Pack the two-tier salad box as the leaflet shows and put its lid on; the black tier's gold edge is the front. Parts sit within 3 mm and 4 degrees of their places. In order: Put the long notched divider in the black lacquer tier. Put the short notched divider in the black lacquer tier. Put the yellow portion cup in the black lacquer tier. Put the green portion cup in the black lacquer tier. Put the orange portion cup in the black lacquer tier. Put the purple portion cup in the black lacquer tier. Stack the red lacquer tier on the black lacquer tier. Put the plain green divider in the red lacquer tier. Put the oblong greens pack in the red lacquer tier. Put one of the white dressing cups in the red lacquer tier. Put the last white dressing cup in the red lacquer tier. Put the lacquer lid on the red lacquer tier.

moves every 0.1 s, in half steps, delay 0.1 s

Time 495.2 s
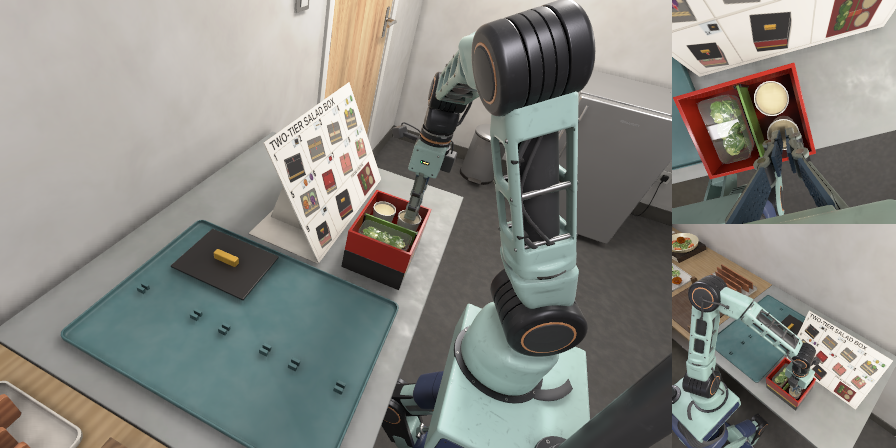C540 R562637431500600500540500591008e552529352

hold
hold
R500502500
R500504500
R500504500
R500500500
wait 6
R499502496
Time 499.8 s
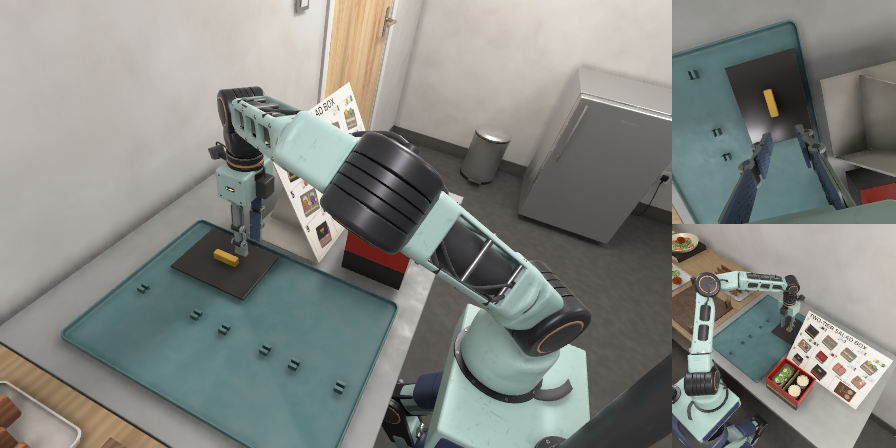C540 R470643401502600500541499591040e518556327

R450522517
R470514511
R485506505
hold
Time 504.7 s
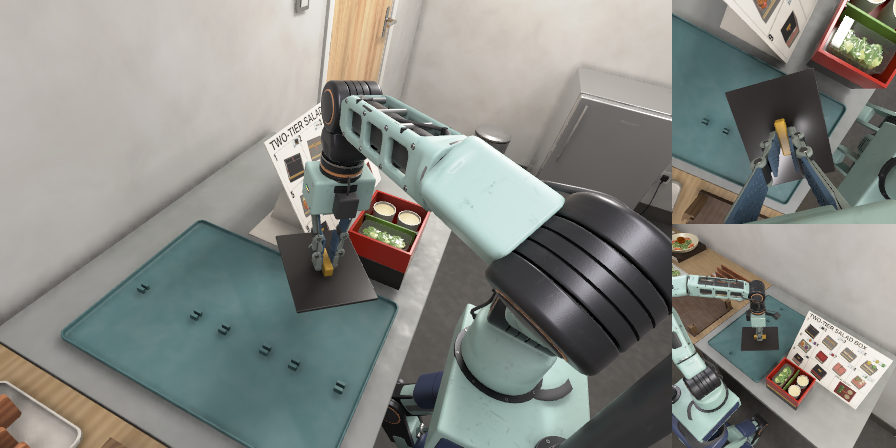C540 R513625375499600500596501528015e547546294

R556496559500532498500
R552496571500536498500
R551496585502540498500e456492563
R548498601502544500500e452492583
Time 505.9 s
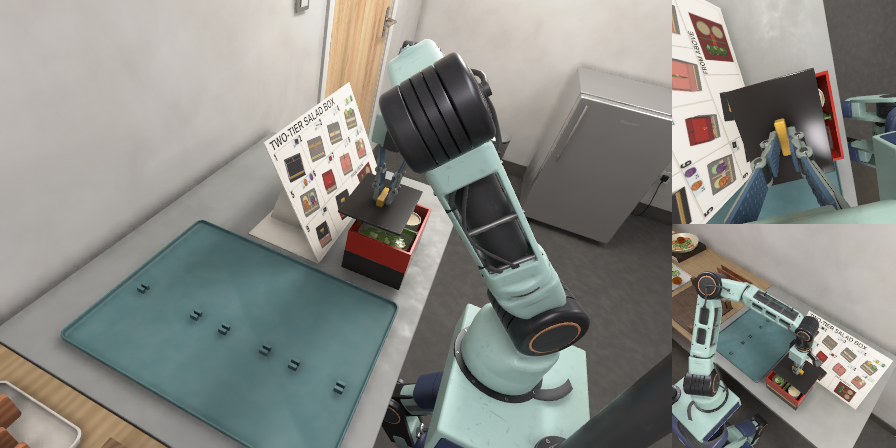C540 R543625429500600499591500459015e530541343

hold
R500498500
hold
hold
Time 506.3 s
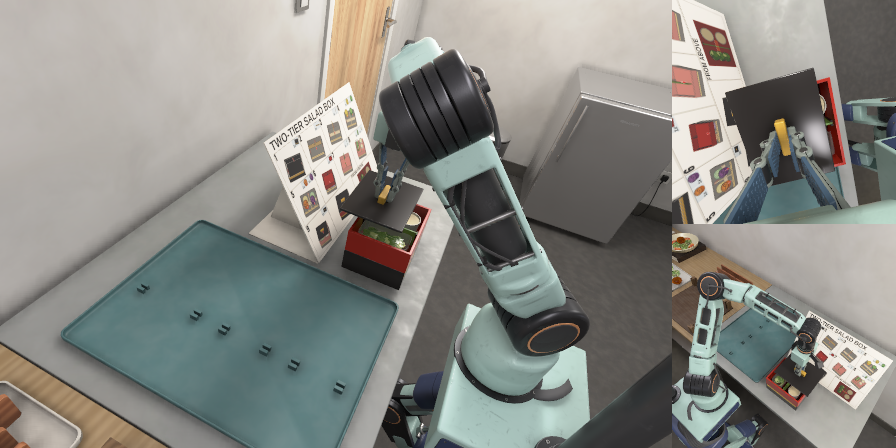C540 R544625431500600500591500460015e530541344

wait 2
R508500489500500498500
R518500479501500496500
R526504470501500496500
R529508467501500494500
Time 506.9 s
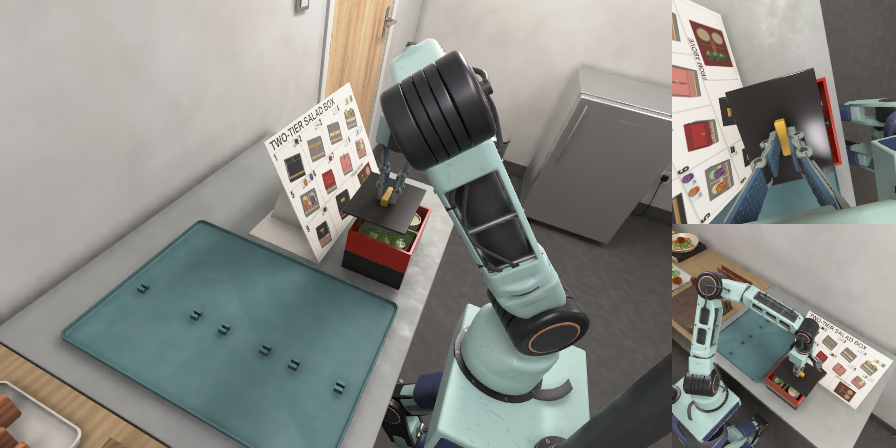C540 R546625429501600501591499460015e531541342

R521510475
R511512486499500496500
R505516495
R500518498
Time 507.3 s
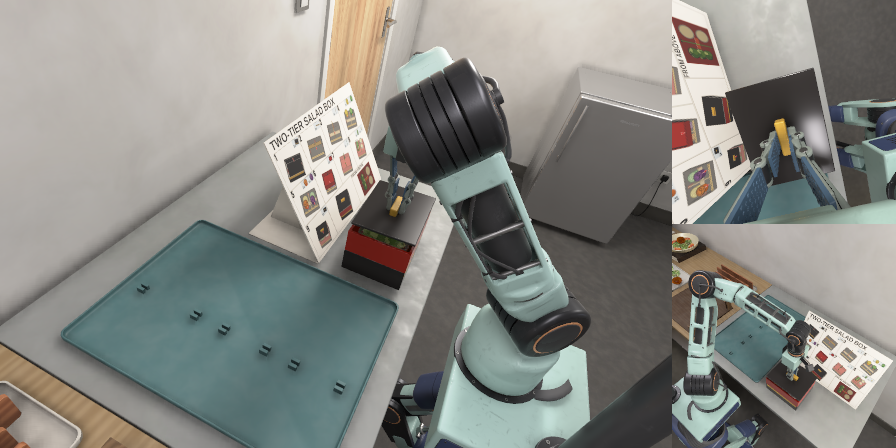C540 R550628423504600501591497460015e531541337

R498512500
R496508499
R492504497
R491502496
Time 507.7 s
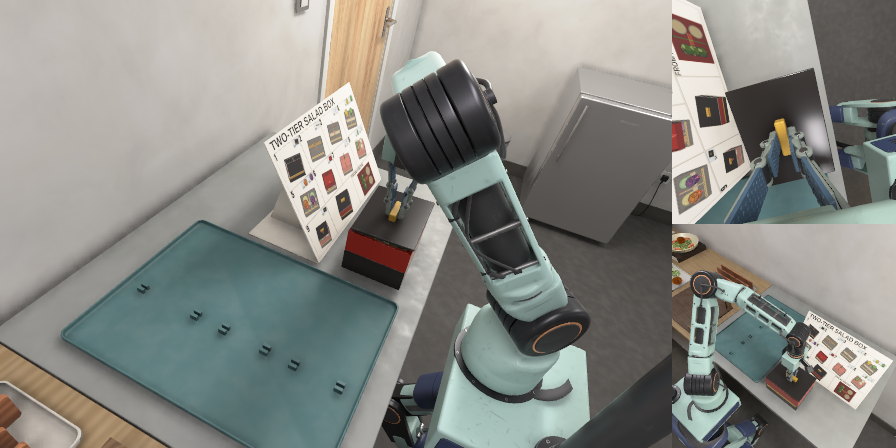C540 R550631423505600501591496460015e530542338

R494502497499500504500
R500504500499500506500
R504506501499500506500
R506506501499500506500
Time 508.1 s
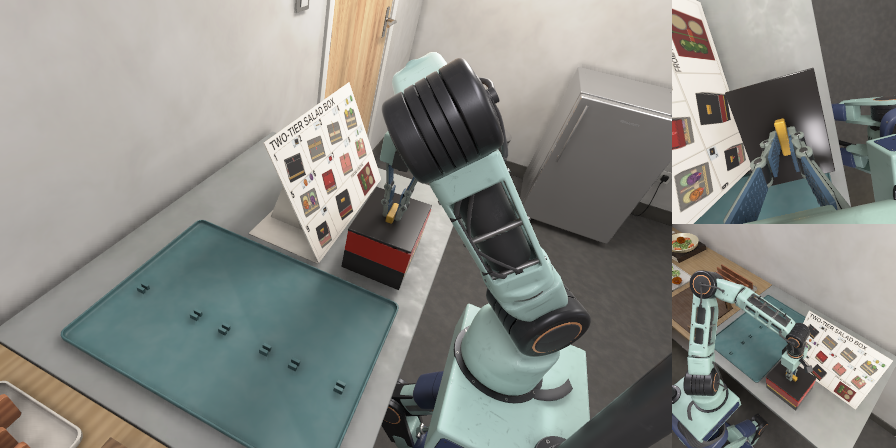C540 R549632423502600500592498460015e531541338

R506506501e501500508
R504506503
hold
hold
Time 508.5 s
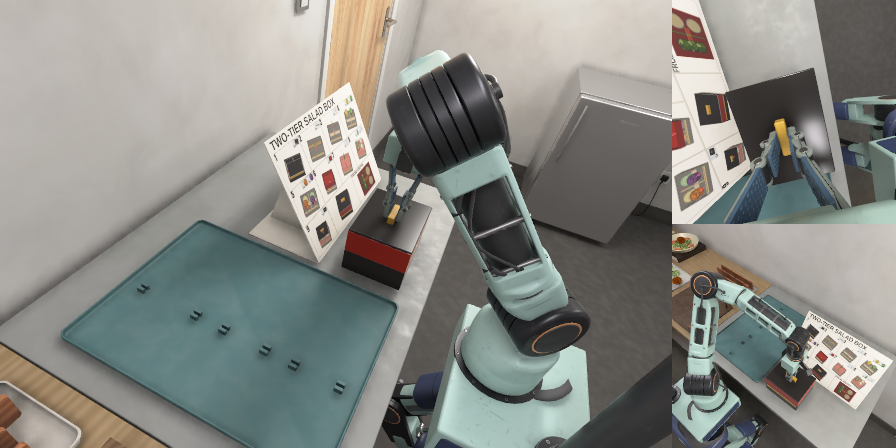C540 R549632423499600500592501460015e531540340

R500500502
hold
R500500500
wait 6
R500500500500500500513
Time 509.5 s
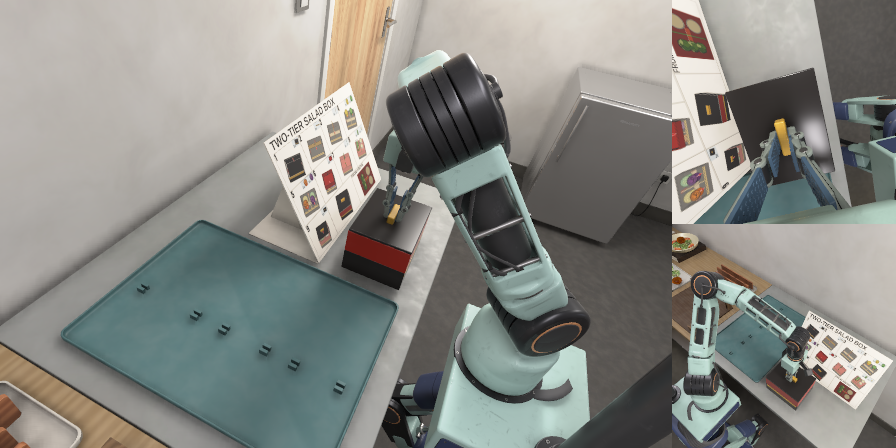C540 R549632423499600500591500460015e531541340

hold
hold
hold
hold
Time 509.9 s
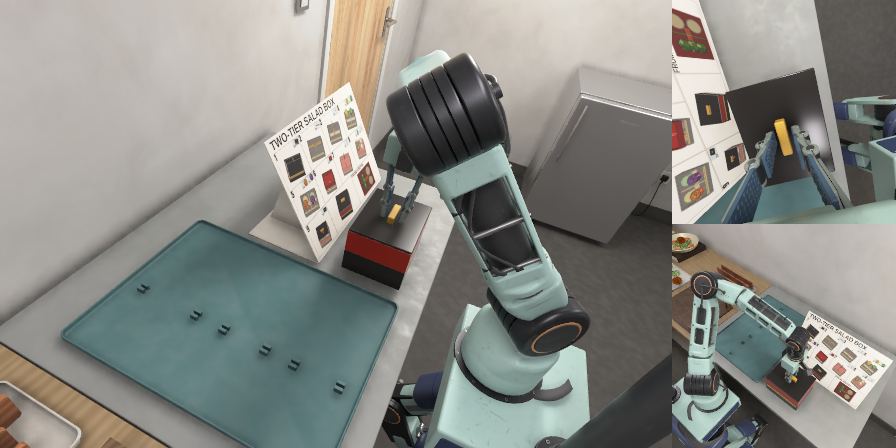C540 R549632423499600500591500460028e531541340

hold
R500490500
R500478500500500500540
R500452498500500500540
R503430494500500500540
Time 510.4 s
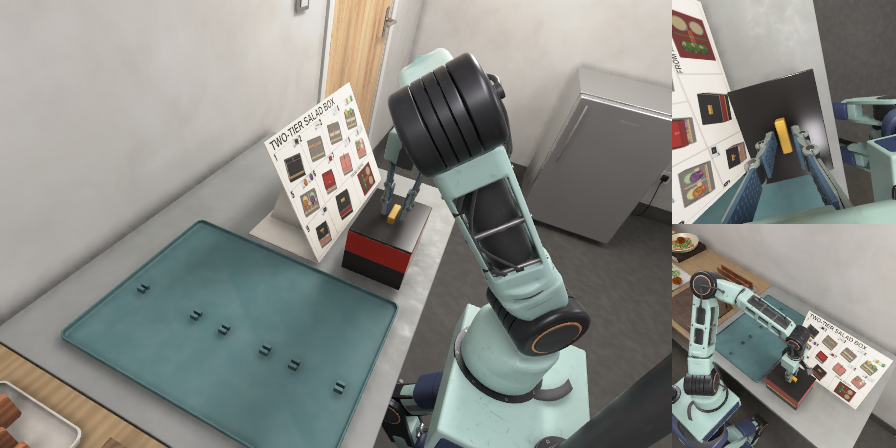C540 R549630423500600500592500460030e532540339

R512410480500500500540e518490469
R521404463500500500540e518492459
R525422452498500500540e514498456
R527446452498500500540e510502459
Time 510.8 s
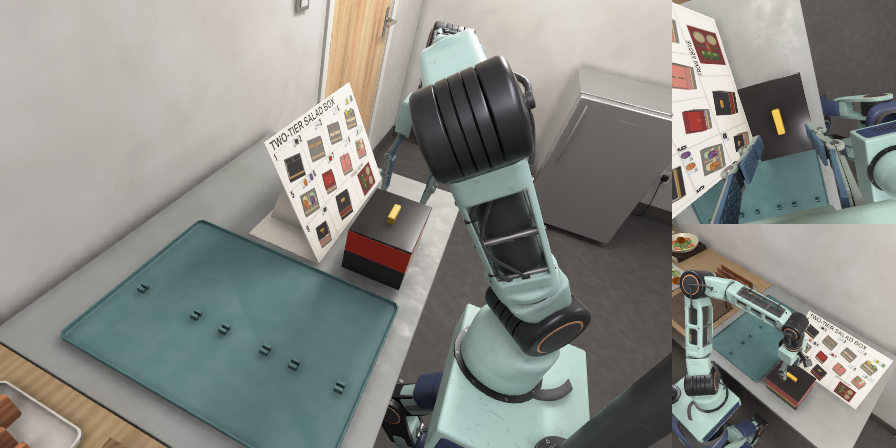C540 R552612419499600501591501460081e536538331

R521468461498500500540e504504470
R513484474498500500529
R506496487
hold
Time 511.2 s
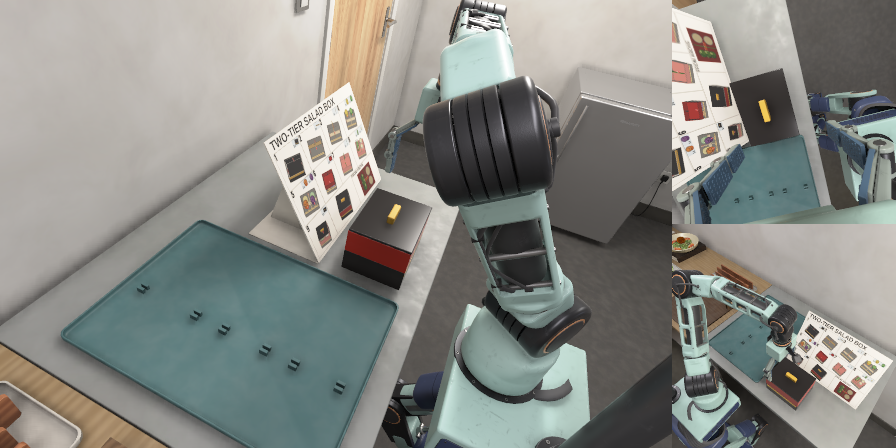C540 R556603410499600501591501460137e537539324

hold
R500500500
hold
hold
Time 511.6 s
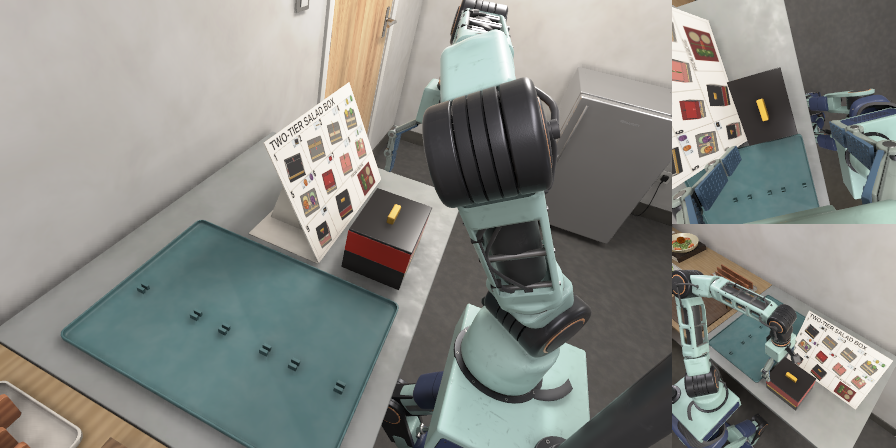C540 R557603410499600500591501459138e537539324

hold
hold
hold
hold
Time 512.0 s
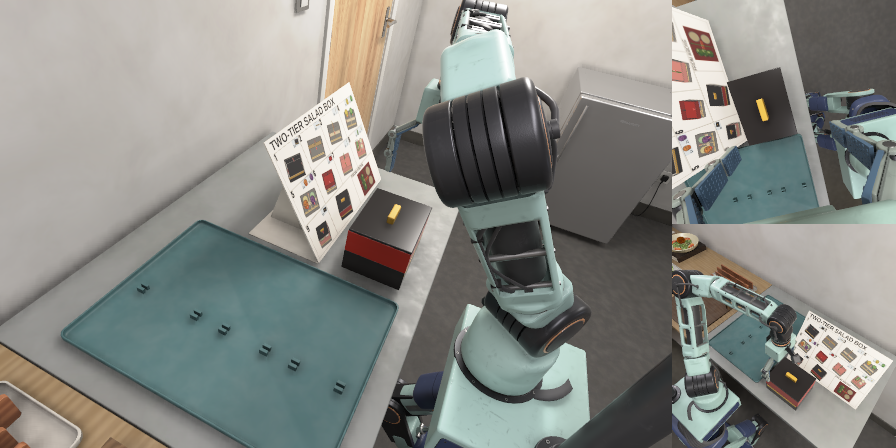C540 R557603410499600500591501459138e537539324

hold
hold
hold
hold
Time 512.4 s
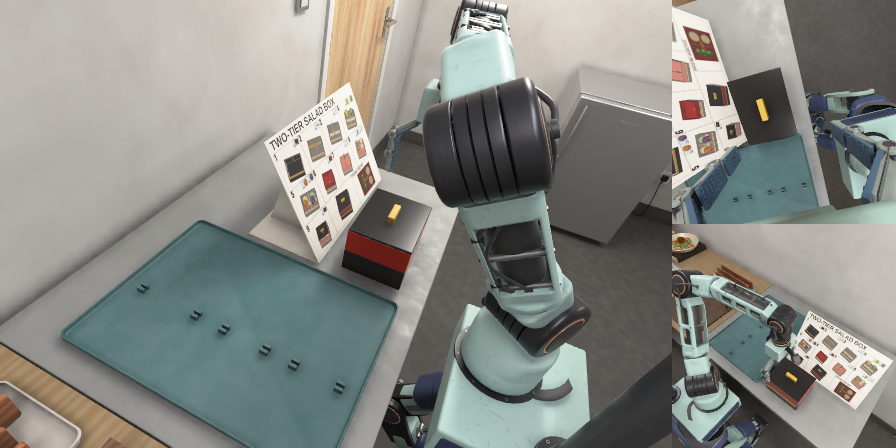C540 R557603410499600500591501459138e537539324

done
